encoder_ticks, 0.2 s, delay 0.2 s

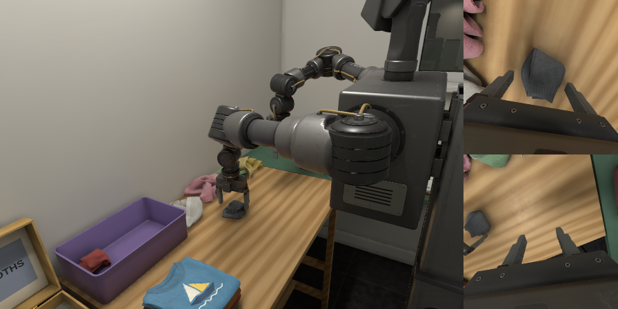R joints 107 43 -116 115 -72 6 -5, 473 -303 183, 0 0 -100, -25 -97 0, 60. L joints 87 -15 -123 54 -57 16 -99, 560 -60 42, 1 -7 -100, -100 -9 0, 103. Torso joints 756. Base. Camera -29 792 662, 53 -76 -37, -83 -55 -4
3271,2533,726,3359,1230,2114,1992,60,3033,1873,648,2666,1398,2230,919,103,756,0,0,2048

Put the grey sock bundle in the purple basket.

3270,2532,726,3359,1230,2114,1993,60,3000,1860,623,2625,1420,2231,906,103,756,0,0,2048
